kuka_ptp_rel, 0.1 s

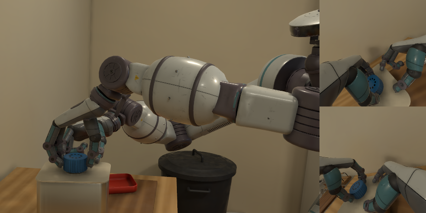R joints 78 35 -41 101 -140 51 -92, 888 -52 180, 29 80 -52, 94 -33 1, 42, tips 26 14 153, 24 100 155, 9 54 91. L joints 121 27 -86 78 75 -62 27, 914 10 198, 0 1 -100, -89 45 1, 52, tips 20 -18 153, 30 -91 154, 6 -90 154. Torso joints 416. Camera 1112 974 528, -40 -90 -19, -92 39 6

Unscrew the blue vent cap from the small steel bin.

R: GRIP(47.8)
L: PTP_REL {A1 0.59, A2 -1.15, A3 -0.92, A4 0.50, A5 -3.97, A6 -4.36, A7 10.52}
L: GRIP(37.1)
